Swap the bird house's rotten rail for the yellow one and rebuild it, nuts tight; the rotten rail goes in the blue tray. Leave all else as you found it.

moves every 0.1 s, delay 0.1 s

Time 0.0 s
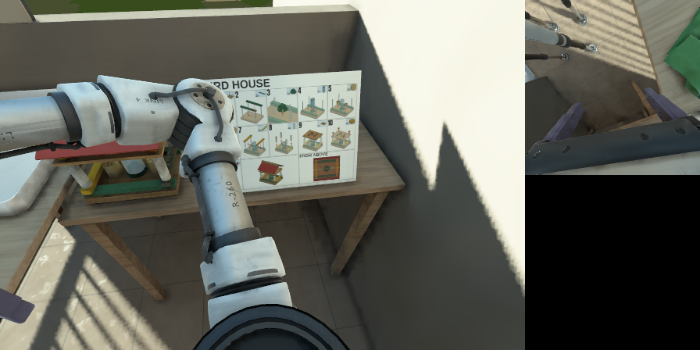C547 R412586270501600500400501509110e474555329

hold
R500498500
R500494500e500494500
R500488500e500488500
R500482500e500482500
R500477500e500478500
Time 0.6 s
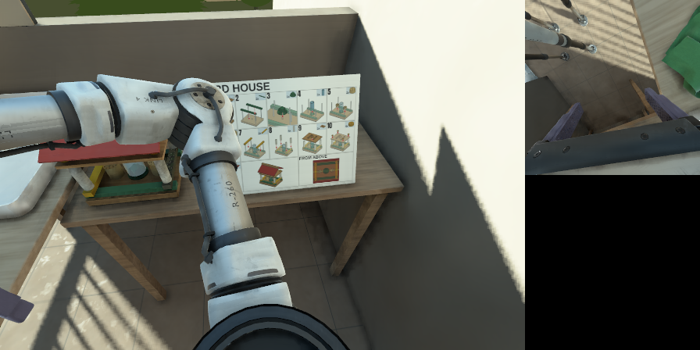C547 R412585270501600500400501509110e474555329

R500472500e500474499
R500474499e500475499
R500479500e500479500
R500479500e500480500
R500481500e500481500
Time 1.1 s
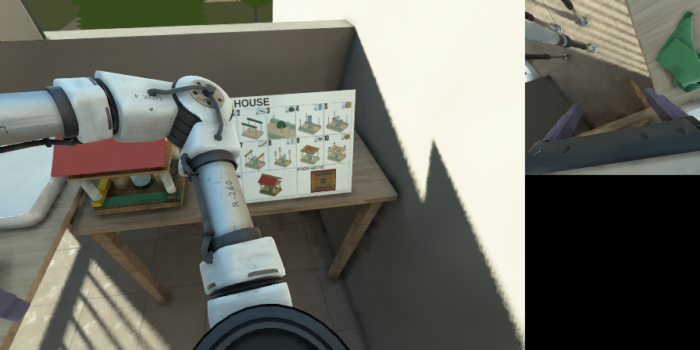C547 R412584270501600500400501509110e474554329

R500482500e500481500
R500481500e500480500
R500480500e500480500
R500480500e500481500
R500482500e500482500
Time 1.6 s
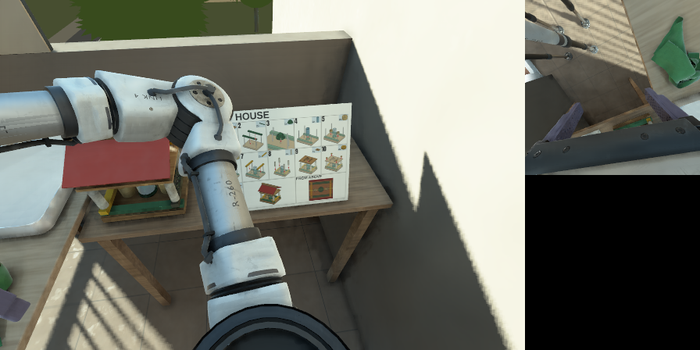C547 R412583270501600500400501509110e474554329

R500482500e500482500
R500483500e500482500
R500482500e500481500
R500481500e500481500
R500481500e500481500
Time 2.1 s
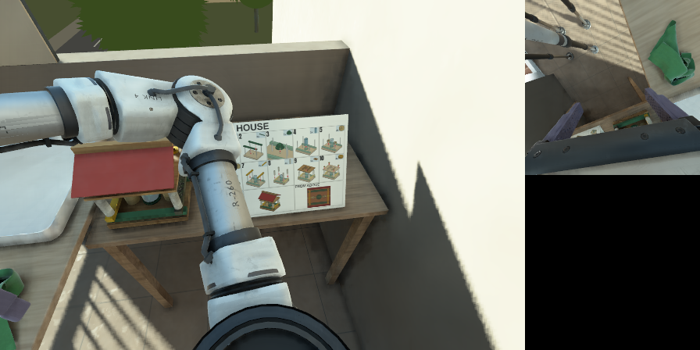C547 R412584270501600500400501509110e474554329

R500482500e500482500
R500482500e500482500
R500484500e500483501
R500489500e500486501
hold
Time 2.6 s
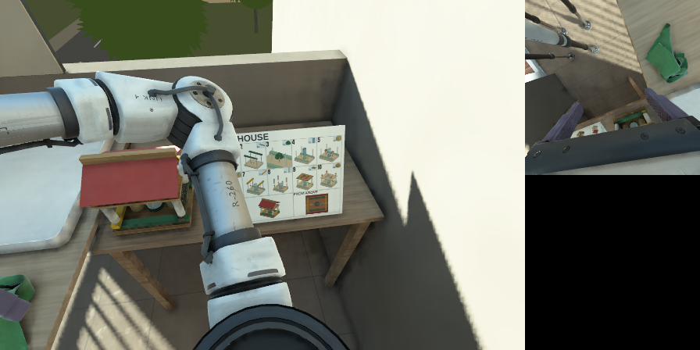C547 R412585270501600500400501509110e474555329

hold
hold
hold
hold
R499499512501502500460e514487501
R499499527502505500460e526481502
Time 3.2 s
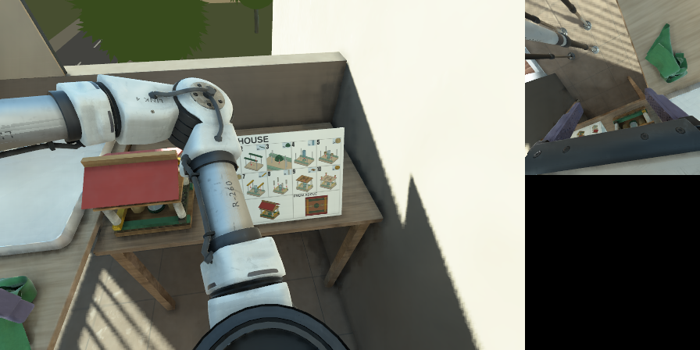C547 R412585270501600500400501509110e476553329

R499498543502509500460e536477501
R499498552502511500460e534486502
R498497558503512500460e529494503
R498498560503512500466
R498499561503512499500
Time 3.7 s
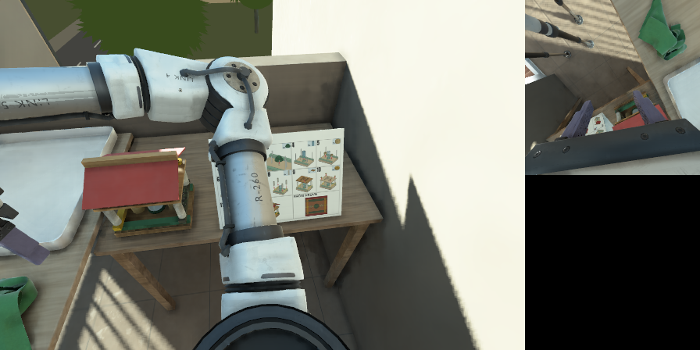C547 R411585294501600504403500526057e491548330

R498498561503512499500
R498498560503511499500
R499498560503512499500
R499499560503512499500
R498498560503512499500
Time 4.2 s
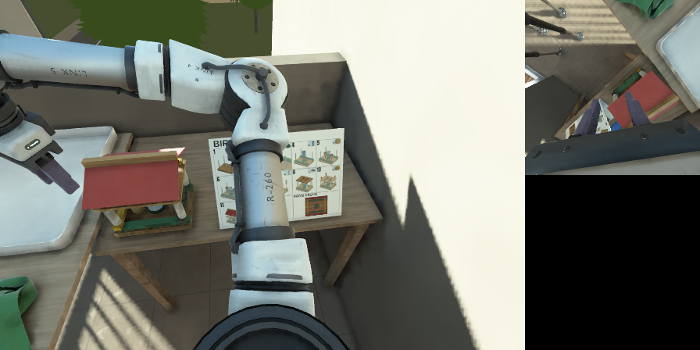C547 R411584326504600507411501546044e496549331

R498498559503512499500
R498498559503512498500
R498498559503511498500
R497498560503511498500
R497499560503512498500
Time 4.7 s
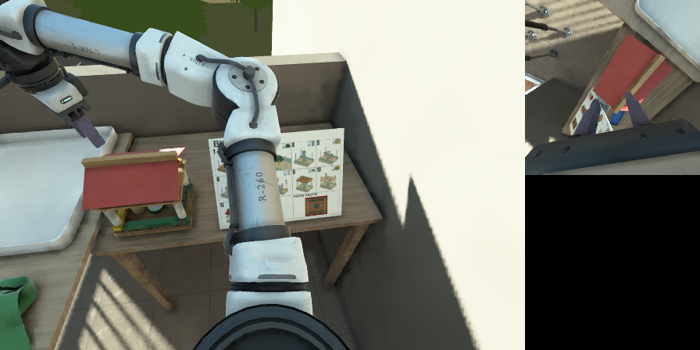C547 R410583356509599510422501563044e489548330

R497499559503512498500
R497500556503511499500
R497500552503510499500
R497500542502508499500
R497500530502506499500
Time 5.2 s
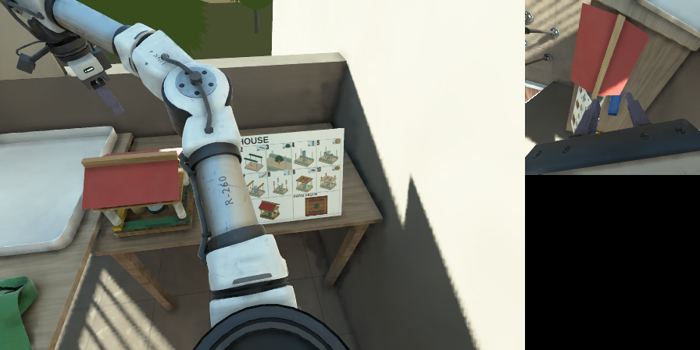C547 R410583385514598511436500577044e469550326

R498501516501503499500
hold
R498500500501500500500
hold
hold
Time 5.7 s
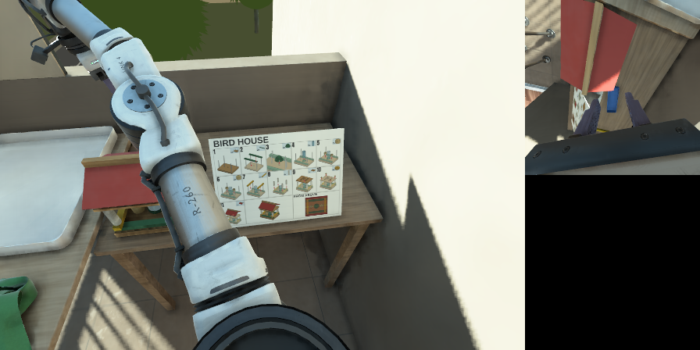C547 R410583391516598512440500580044e462551323

hold
R500500500
hold
hold
R500500499 B501500501
R501500498 B502499501
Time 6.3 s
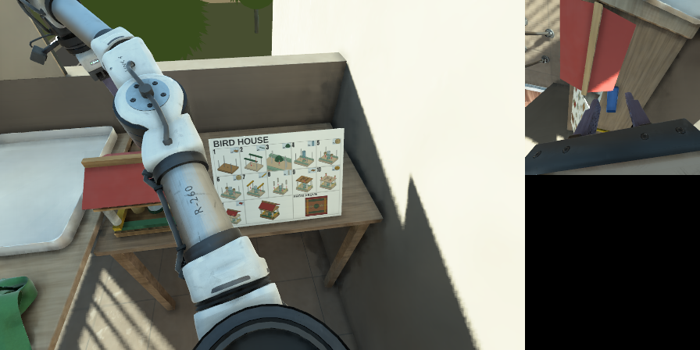C547 R410583391516598512440500580044e463551323

B503499502
R502500498500501500500 B504499502
R501500497 B504499502
R502500497 B505498503
R503500497 B506498503
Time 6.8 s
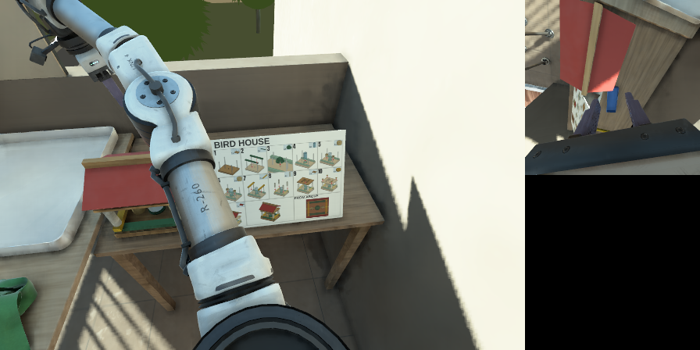C547 R410583389516598512440500580044e466550324

R503499496500501500500 B507498504
R504500496 B507498504
R503500495500501500500 B508498505
R504500494500501500500 B509497505
R504500494 B510497506
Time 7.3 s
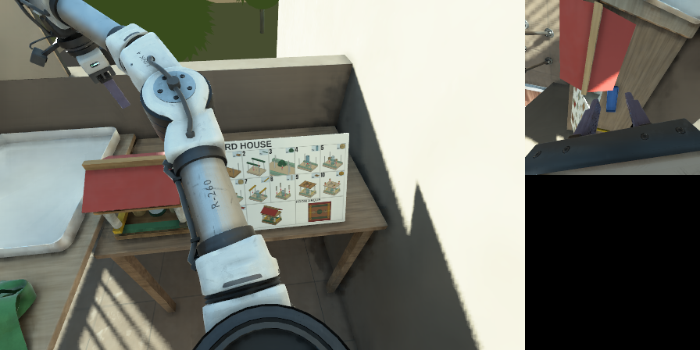C547 R412583387516598512442500581044e471549326

R505500494500501500500 B510497506
R505499493500502500500 B511497506
R504500492 B511497506
R505500492499501500500 B512496507
R506500492499502500500 B513496508
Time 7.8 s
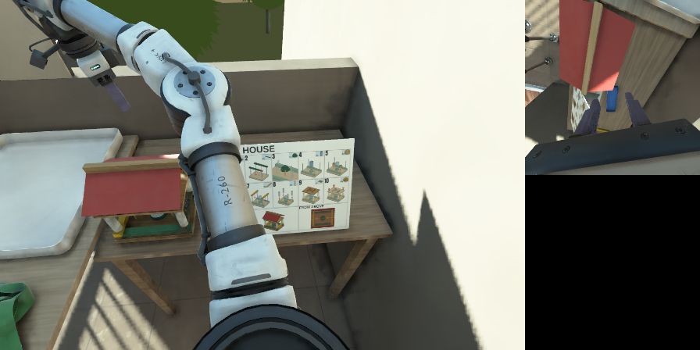C547 R414583383516598512443500582044e478549328

R506499491500502500500 B514496508
R506500491 B514496508
R506500491500502500500 B514496508
R506500490 B514495509
R506499490500502500500 B515495509
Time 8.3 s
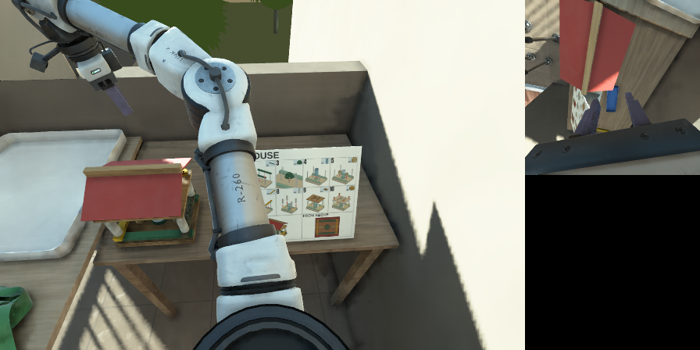C547 R418583379517598511446500584044e484548329

R506500490 B516495509
R506500490500502500500 B517496509
R506500489499502500500 B517495509
R506500489499502500500 B516495510
R506500489500502500500 B516495510
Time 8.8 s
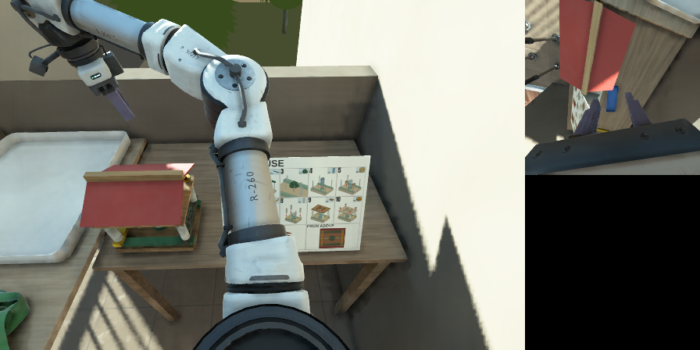C547 R421583373517598510449500586044e490547330

R506499488500502500500 B517495510
R506499488500502500500 B518495510
R507500489500502500500e509502502 B518495510
R507501489500502500500 B518495510
R505500488499502500500 B518495510
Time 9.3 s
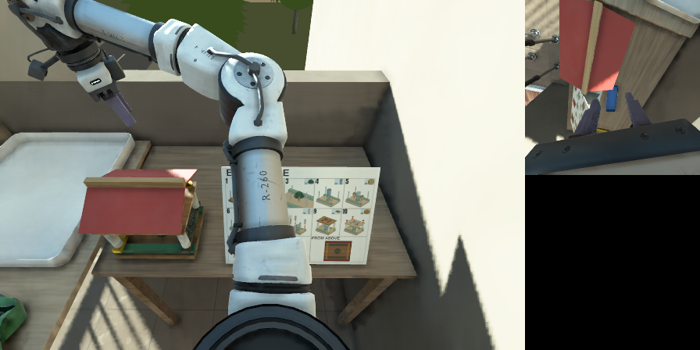C547 R424582367517598510452499588044e496547330

R506500488499502499500 B518494511
R506500488500503499500 B518494511
R506500487 B517495510
R506499487500502500500 B517495510
R505500488500502500500 B517495510
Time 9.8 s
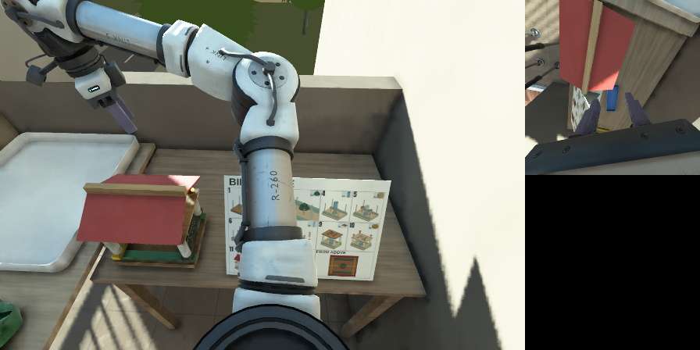C547 R427582361518598509455500589044e501546330

R505500488500502500500 B518495510
R506500488499502500500 B518495510
R505500488499502500500 B517495510
R505500489500502500500 B517495510
R505500488500502500500 B516495509
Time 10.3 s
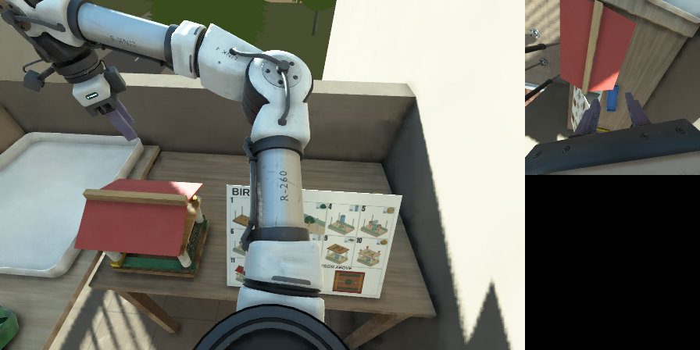C547 R429582355518598508459500591044e505546330

R505500488500502500500 B516495509
R504500489500502500500 B516495509
R504500489500502500500 B516495509
R504500490 B515496509
R504500490500502500500 B514496509
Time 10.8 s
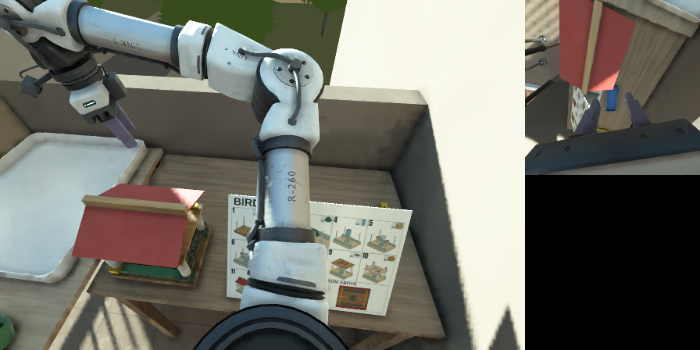C547 R432582349518598508462500592044e508545329

R503500490 B514496508
R503500490500502500500 B514496508
R504500491 B513496507
R503500492499502500500 B512496507
R503500491 B511496507
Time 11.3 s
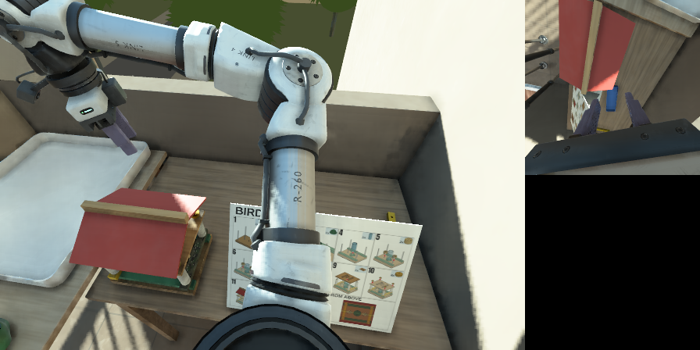C547 R433582344518598507464500593044e510544329

R503500491500501500500 B511497507
R503500493500501500500 B511497506
R502500494 B510497505
R502500494500501500500 B509497505
R502500493500501500500 B508498505
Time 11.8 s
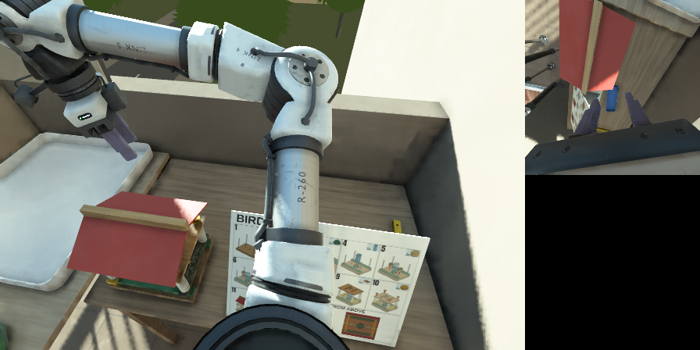C547 R435583340519598507466500594044e512544328

R501500494 B508498505
R501500495500501500500 B507498504
R502500496 B506498503
R502500496500501500500 B505498503
R501500497 B504498503
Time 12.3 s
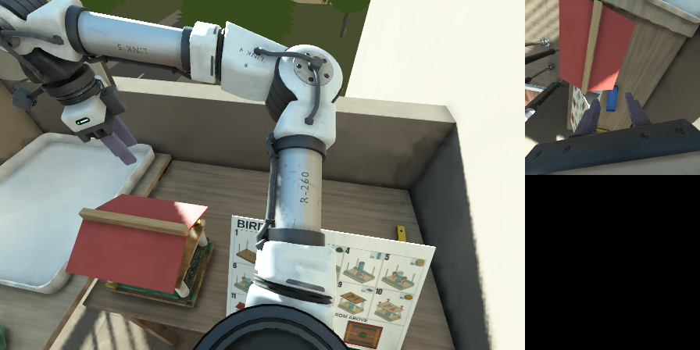C547 R435582338519598507467500595044e513544328

R500500497 B504499502
B503499501
B502500501
R500500499
hold
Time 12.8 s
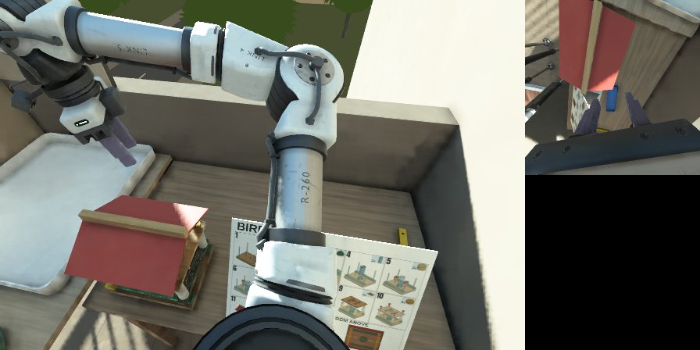C547 R436582337519598506468500595044e513543328

hold
hold
R497506492499507503500
R492513483498515506500
R487521473498524509500
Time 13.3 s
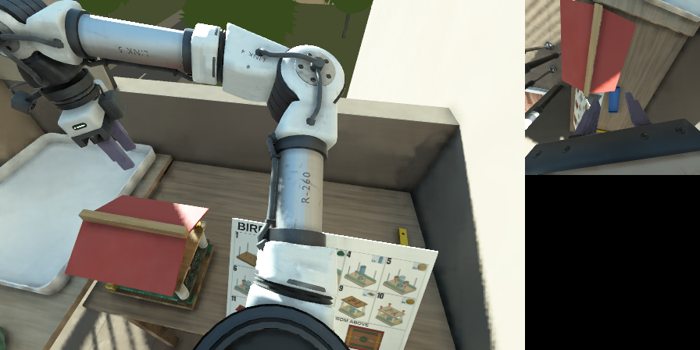C547 R434585333515599504477500597044e514544328

R485527468499530511500
R486532471500528511500
R489534478500522509500
R493530488500513505500
R497522495
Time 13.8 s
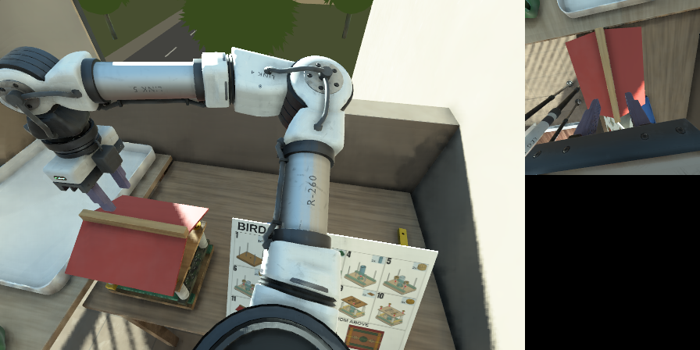C547 R428600321501600500518500598044e518548329

R499511499500501501500
R500504499
hold
R500500500
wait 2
R500511500
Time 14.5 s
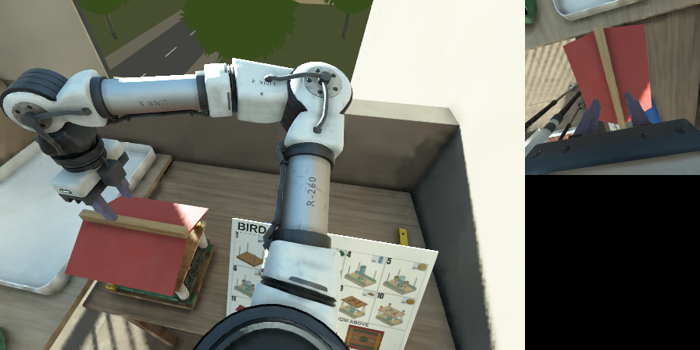C547 R428603321500600500519500598044e518550330

R500524501
R499534502
R499535501
R500529501
R500521500
